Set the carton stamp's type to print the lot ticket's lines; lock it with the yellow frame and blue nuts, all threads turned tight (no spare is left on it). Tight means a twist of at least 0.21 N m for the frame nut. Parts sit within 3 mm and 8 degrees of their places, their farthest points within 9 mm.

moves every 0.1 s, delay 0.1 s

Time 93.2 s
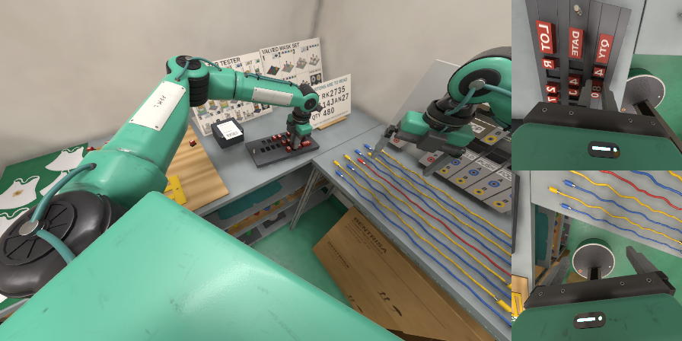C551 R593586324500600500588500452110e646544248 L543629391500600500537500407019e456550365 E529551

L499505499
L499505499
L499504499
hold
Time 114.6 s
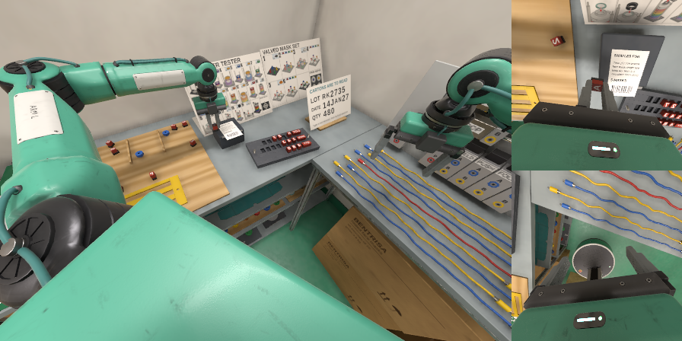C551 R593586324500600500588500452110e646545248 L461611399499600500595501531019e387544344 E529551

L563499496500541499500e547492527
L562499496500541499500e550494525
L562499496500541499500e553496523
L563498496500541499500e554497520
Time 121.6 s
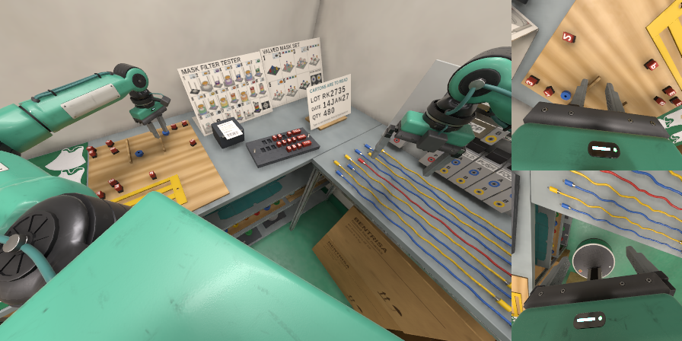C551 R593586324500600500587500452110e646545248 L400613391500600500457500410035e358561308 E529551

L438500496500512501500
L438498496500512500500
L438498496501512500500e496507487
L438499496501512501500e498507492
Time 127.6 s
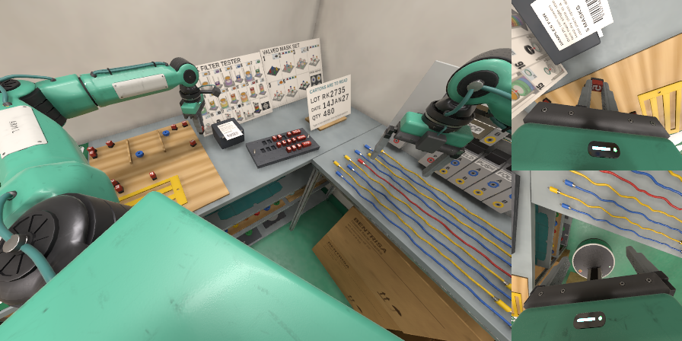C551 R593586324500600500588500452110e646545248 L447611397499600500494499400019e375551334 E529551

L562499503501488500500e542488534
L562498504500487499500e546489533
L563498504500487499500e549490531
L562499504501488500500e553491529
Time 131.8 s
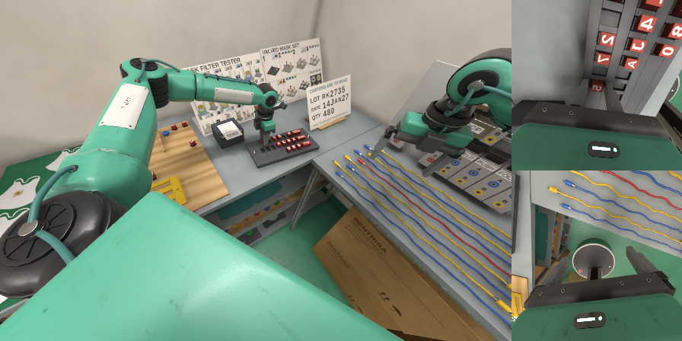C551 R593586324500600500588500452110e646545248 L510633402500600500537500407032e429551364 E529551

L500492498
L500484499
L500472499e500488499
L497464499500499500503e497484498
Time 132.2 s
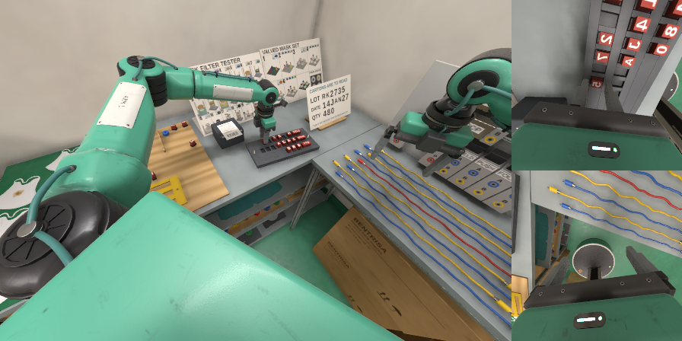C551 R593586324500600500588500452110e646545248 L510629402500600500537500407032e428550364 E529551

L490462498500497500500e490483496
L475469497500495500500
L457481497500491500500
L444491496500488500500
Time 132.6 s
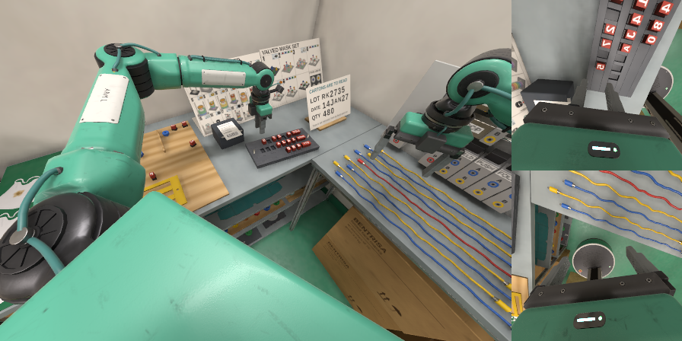C551 R593586324500600500588500452110e646545248 L503615401500600500542500409035e422543362 E529551

L438496495500487500500
L437499495500487500500e453503478
L437499495500487501500
L438499494500487501500
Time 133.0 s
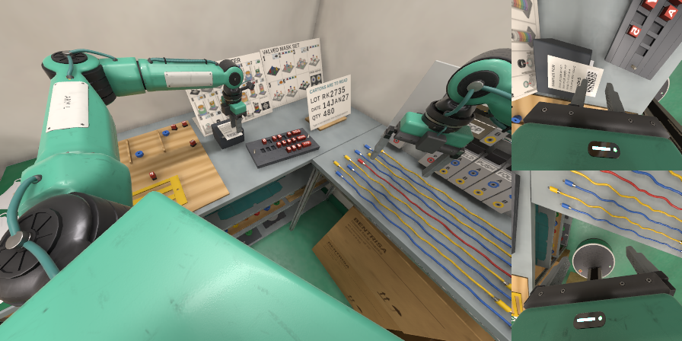C551 R593586324500600500588500452110e646545248 L473614400500600500561500421035e395545350 E529551

L438499494500487500500
L438499495500487500500
L438499495500487501500
L438498495500486501500
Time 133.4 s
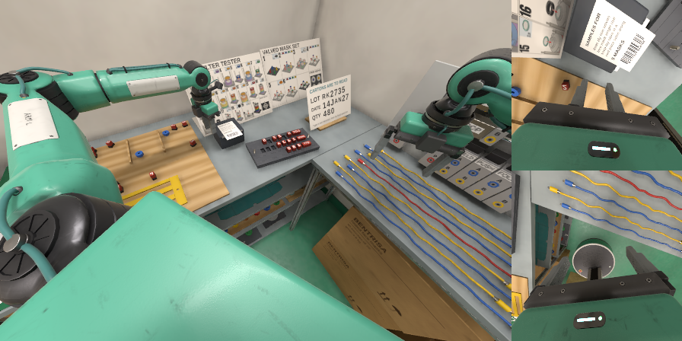C551 R593586324500600500588500452110e646545248 L450614398500600501573500432035e381549339 E529551

L438498495500486500500
L438499495500487500500
L439499495500487501500
L438499495500487501500
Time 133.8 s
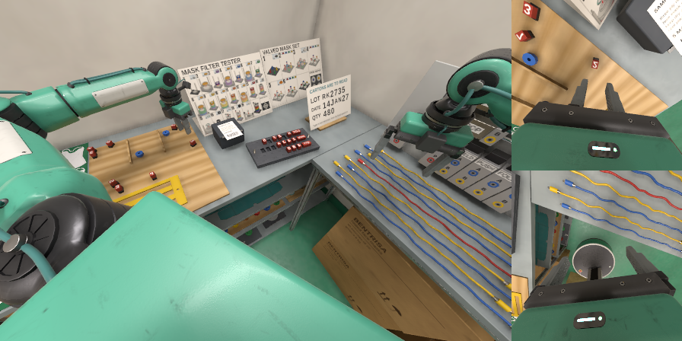C551 R593586324500600500588500452110e646545248 L423614397501600501586500448035e367555324 E529551

L438498495500487500500
Re500501501 L437498495500487500500e486514473
L438499495500487501500
L439499495500487501500
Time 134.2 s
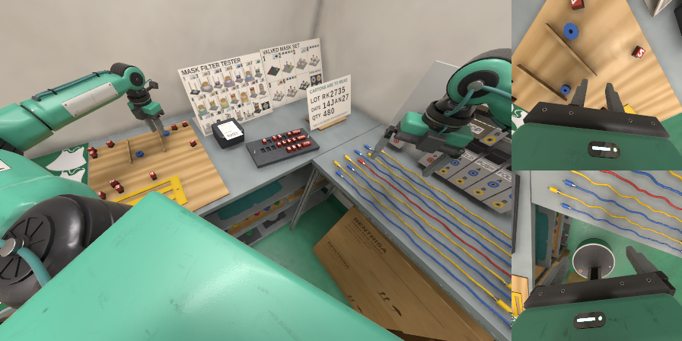C551 R593586324500600500588500452110e646545248 L396614395501600500594499466035e359560310 E529551

L439499495500486501500
L439498495500487500500
L438498495500487501500e496506487
L438499495500487501500e498507492
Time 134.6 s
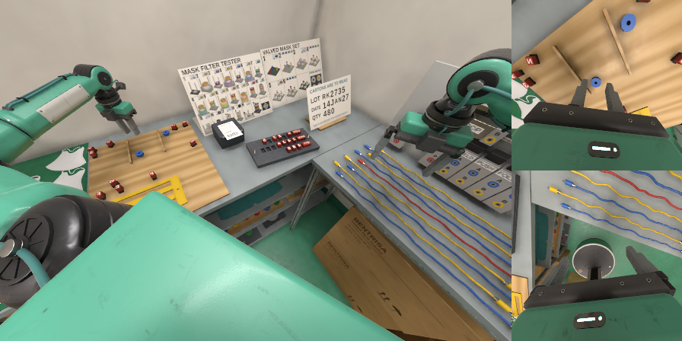C551 R593586324500600500588500452110e647545248 L369614393501600500599499485035e355564302 E529551

L438499495500487501500e499503496
L438498495500487501500
L438498495501487501500
L439504496501487501500
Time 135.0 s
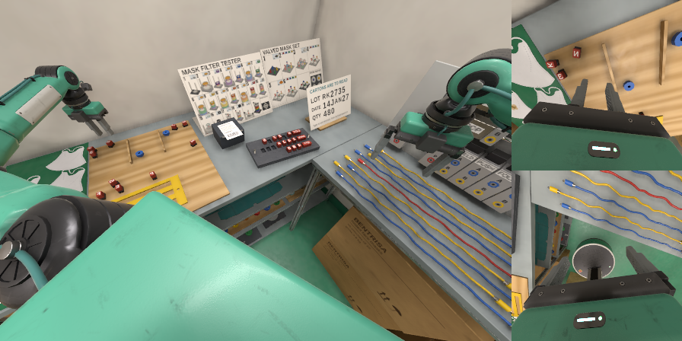C551 R594586324500600500588500452110e647545248 L339614391501600500600499507035e355565299 E529551

L440515496500487501500
L450525497500489501500e507496520
L465530498501492501500
L480527499501496501500
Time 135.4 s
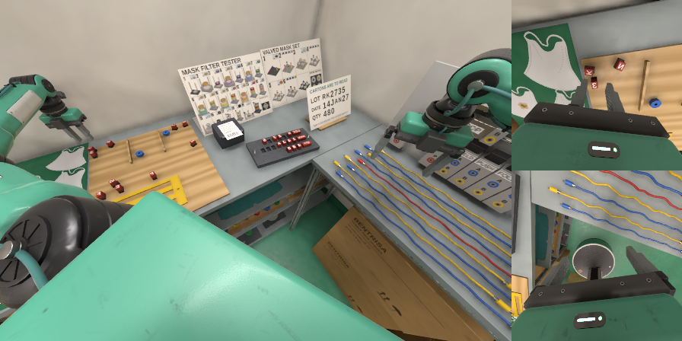C551 R594586324500600500588500452110e647545248 L318624390501600500597499523035e357564305 E529551

L492518498
L499508499
hold
hold
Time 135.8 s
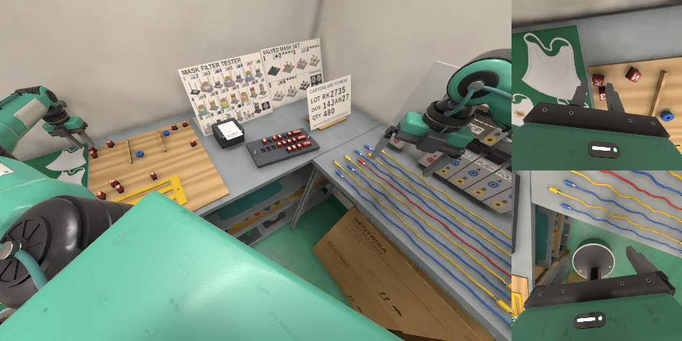C551 R594586324500600500588500452110e647545248 L316630390500600500597500524035e358563307 E529551

hold
L501498498500499500500
L501499498
L502501499500499500500
L503504500500498500500
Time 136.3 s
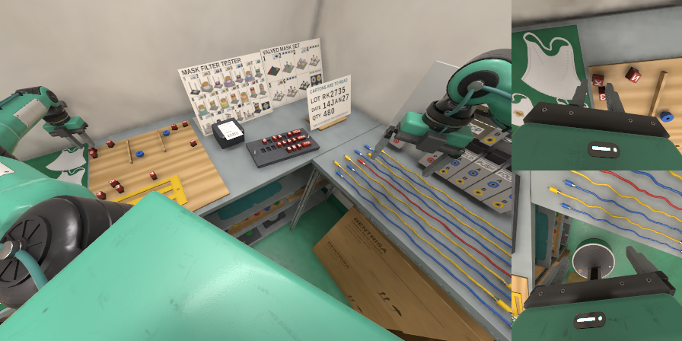C551 R594586324500600500588500452110e647545248 L316630390500600500597500525035e358563307 E529551

L502506500
L501507499501499500500
L501506498
L501504498
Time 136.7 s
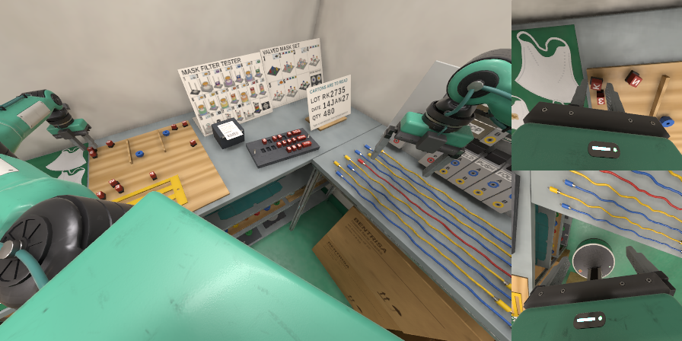C551 R594586324500600500588500452110e647545248 L316633390500600500596500527035e358563308 E529551

L501502498
hold
hold
L501498499500500500465
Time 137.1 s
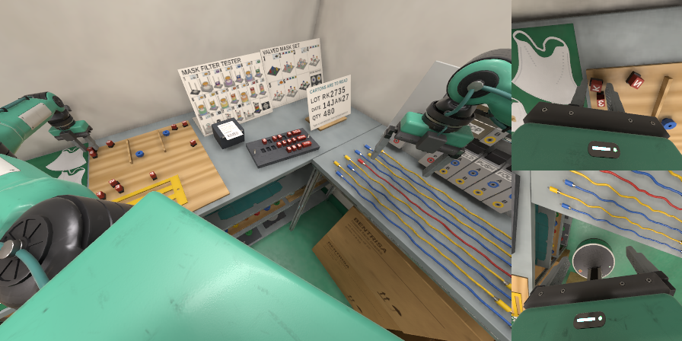C551 R594586324500600500588500452110e647545248 L316634390500600501596500527035e358563308 E529551

hold
hold
L500498498
hold
hold
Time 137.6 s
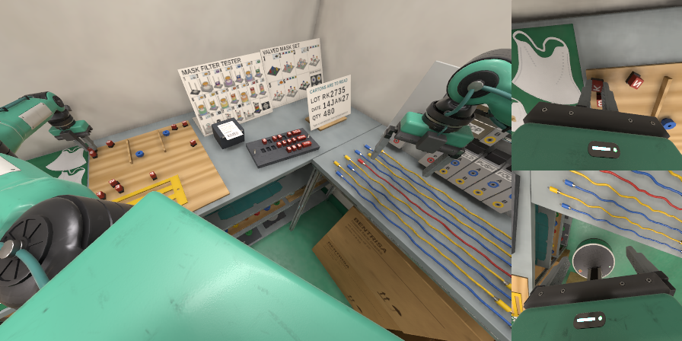C551 R594586324500600500588500452110e647545248 L316634390500600500596500527019e358563308 E529551

hold
hold
hold
L502498498
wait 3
L501495498
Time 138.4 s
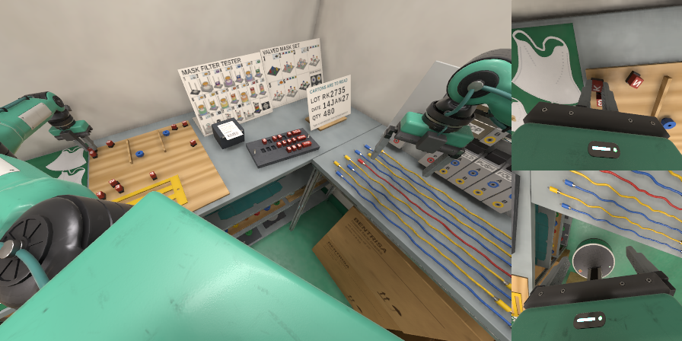C551 R594586324500600500588500452110e647545248 L317634390500600500596500527019e358563308 E529551

L501490498
L502478498500499500500
L506467499
L519460501500497500500
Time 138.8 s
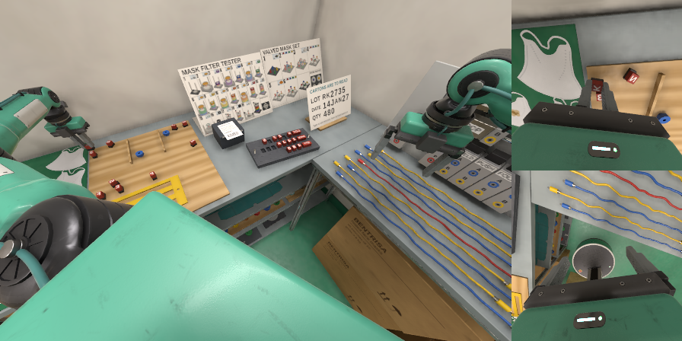C551 R594586324500600500588500452110e647545248 L318626390500600500596500528019e357563305 E529551

L532458502500493500500e496505492
L546465503499490500500
L557475504499488500500
L563486505500486500500
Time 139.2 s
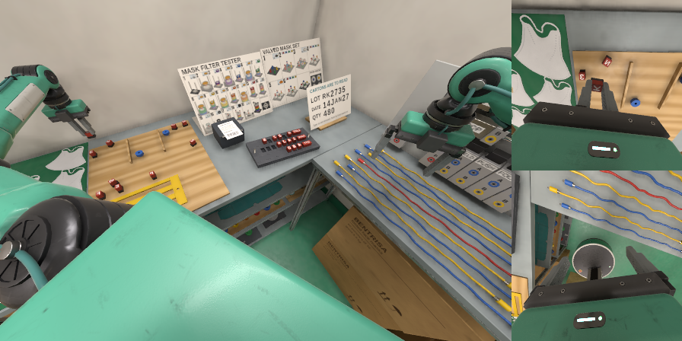C551 R594586324500600500587500452110e647545248 L332612392500600500592500538019e356564302 E529551

L564495505500486499500
L564499505500486499500e502499505
L564500505500486499500e504499511
L565500505500486499500e505496514
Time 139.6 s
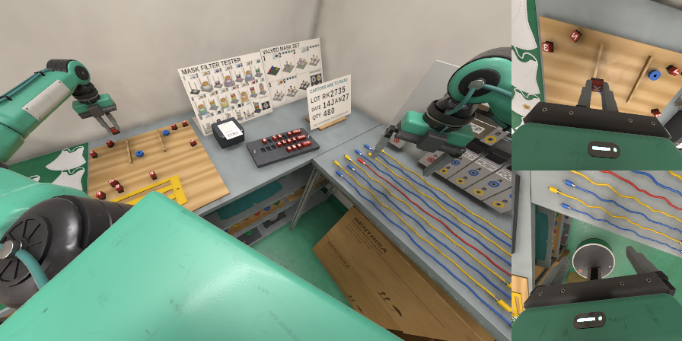C551 R594586325500600500588500452110e647545248 L359610395499600501582500557019e355565301 E529551

L565500505500486499500e506493516
L565500505500486499500e508491520
L565499505500487499500e510489524
L563499505499486500500
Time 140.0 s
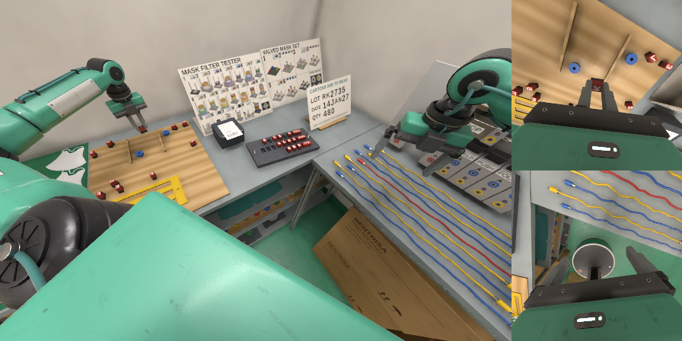C551 R593586324500600500588500452110e647545248 L386611397500600501569500572019e357563307 E529551

L563500505499486500500
L564499505500486499500
L564499504500486499500
L563498505501486500500
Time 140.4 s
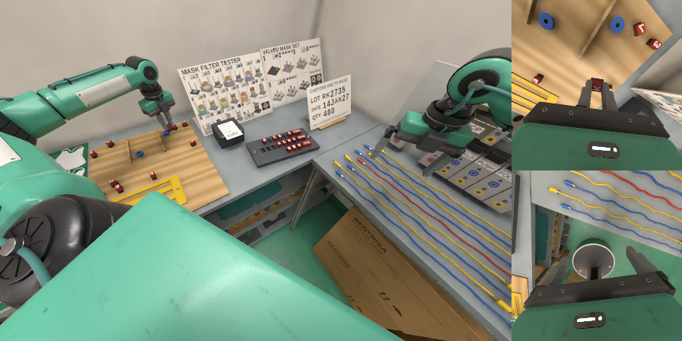C551 R593586324500600500588500452110e646545248 L413611400500600500553500585019e363557318 E529551

L562499505501486500500e527483534
L563499505500487500500e531481536
L563498505500487499500e534483536
L562499505500486500500e537486535
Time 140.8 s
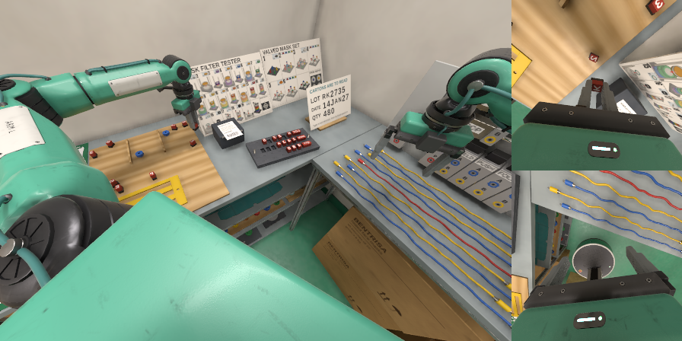C551 R593586324500600500588500452110e646545248 L443611403499600500532500595019e378549336 E529551

L562499505500486500500e542487535
L562499505501486500500e543489532
L563498505501486500500e546489530
L563498505501486499500e550490529
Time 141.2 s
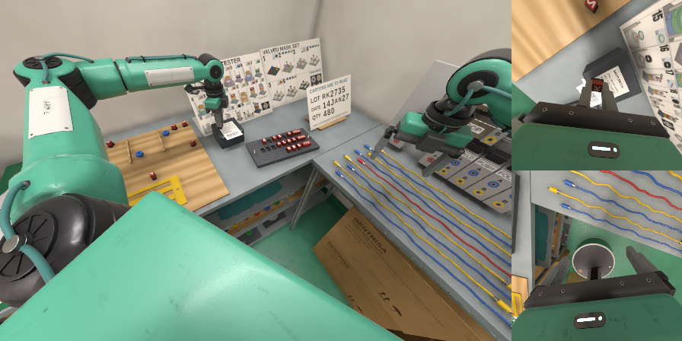C551 R593586324500600500588500452110e646545248 L466611405499600500514500599019e391545347 E529551

L562498505500486499500e551493526
L562499505500486500500e555495524
L562499505501487500500e557496521
L563498505501487500500e559498518
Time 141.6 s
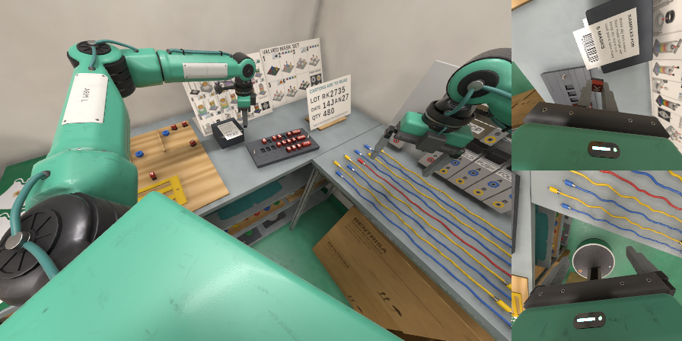C551 R593586324500600500588500452110e646545248 L493611408499600499494501600019e412541358 E529551

L562498505501486500500e560499514
L562500505501486500500e563502511
L560503505501487500500e562506507
L552512504500489499500e557509504
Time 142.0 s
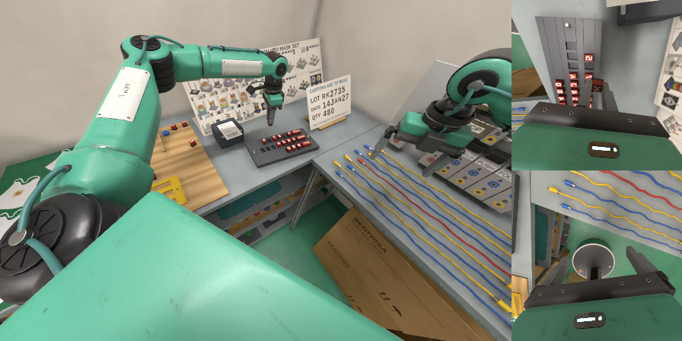C551 R593586324500600500588500452110e646545248 L520611410499600500474500596019e437540364 E529551

L541523502500491499500e553499499
L524530502501494500500e541498497
L510530501e523506498
L501525500e511512500
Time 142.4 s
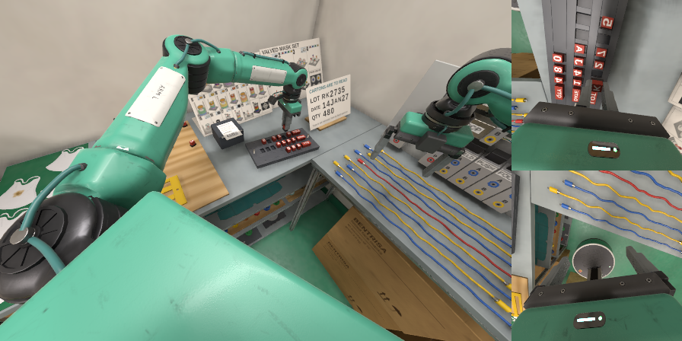C551 R593586324500600500588500452110e645545248 L535621412499600500462500593019e458540364 E529551

L498515500
L498505500
hold
hold
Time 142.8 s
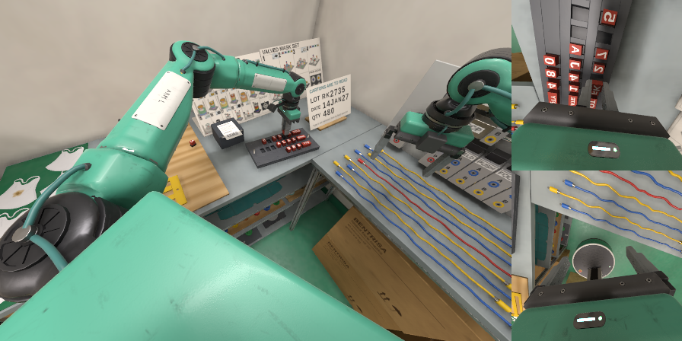C551 R593586324500600500588500452110e646545248 L535627412500600500463500593019e460543364 E529551

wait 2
L498499499
hold
L498499499
hold
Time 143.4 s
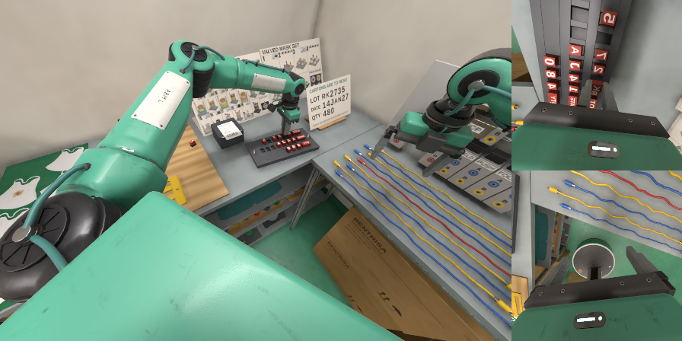C551 R593586324500600500588500452110e646545248 L535628412500600500463500593019e460543364 E529551

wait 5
L500500499
L500502498
L499503497
L499504498
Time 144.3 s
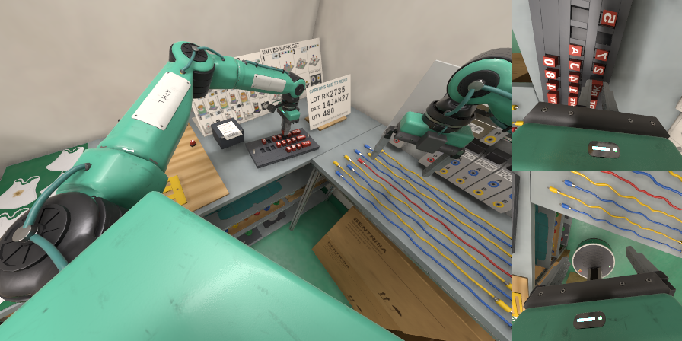C551 R593586324500600500588500452110e646545248 L535628412499600500463500593019e460544364 E529551

L499504499
L500504499
L500504499
L499504499
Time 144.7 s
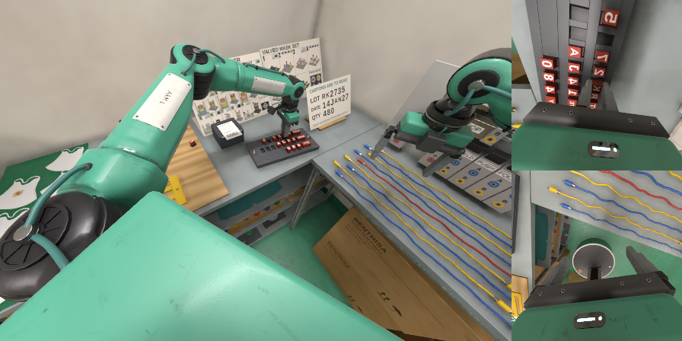C551 R593586324500600500588500452110e646545248 L535631412499600500463500593019e460545364 E529551

L499504499e505504500
L499504499e505502499
hold
L499500499
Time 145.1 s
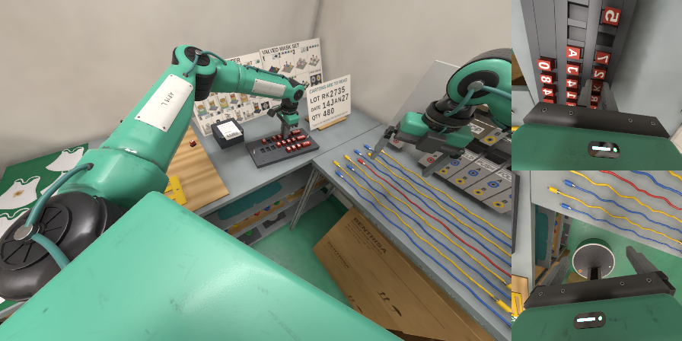C551 R593586324500600500588500452110e646545248 L535633412500600500463500593019e461545364 E529551

hold
hold
L500500499500500500513
hold
hold
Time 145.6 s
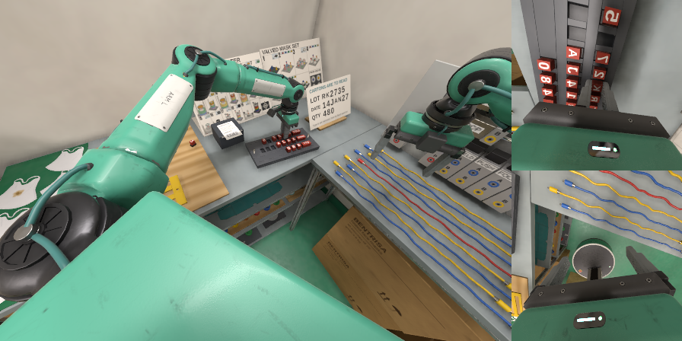C551 R593586324500600500588500452110e646545248 L535633412500600500463500593029e461545364 E529551

hold
L499498499
L499495499
L498489499
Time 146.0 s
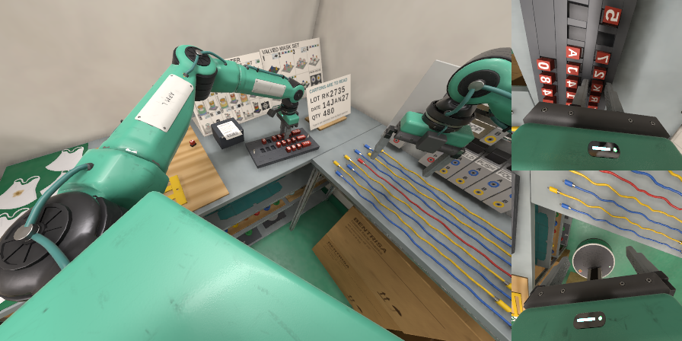C551 R593586324500600500588500452110e646545248 L535633412499600500463500593032e461545364 E529551

L494477499
L486467498500500500503
L471463497500501500500e470478498
L455465496500503500500e457477497
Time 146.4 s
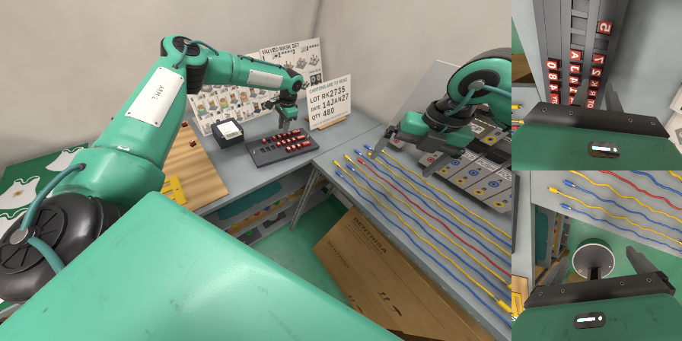C551 R593586324500600500588500452110e646545248 L528621411500600500463499593032e452538364 E529551

L443475496500503500500e448483495
L438487495499503500500e445492493
L437495495499503500500e446498491
L437498495500503500500e447501489
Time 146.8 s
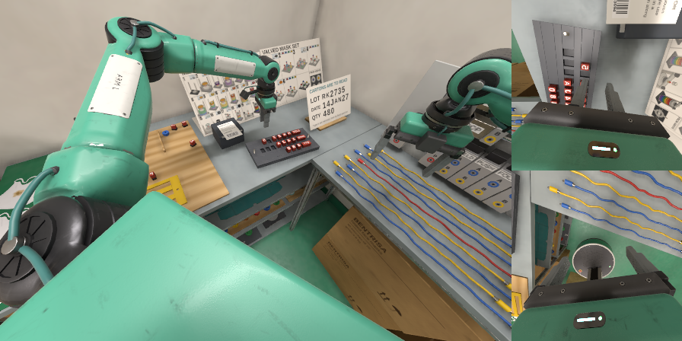C551 R593586324500600500588500452110e646545248 L503614410500600500468500595035e428532361 E529551

L437499495500504500500e448503486
L437499495499504500500e448511484
L438499495499503500500e449518482
L438499495500503501500
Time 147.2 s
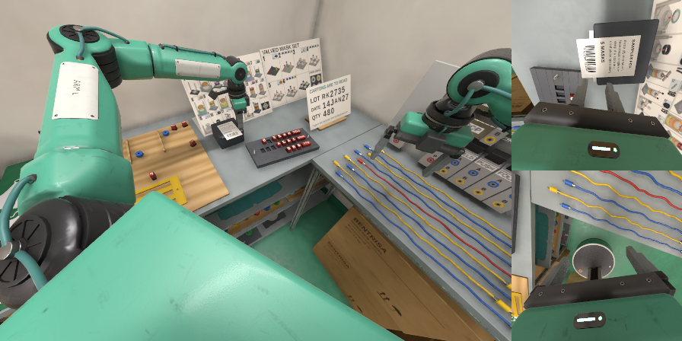C551 R593586324500600500588500452110e646545248 L480614409501600500472500596035e410534356 E529551

L437499495500503501500
L438499495500503500500e457521475
L438499495500503500500
L437499494500504501500
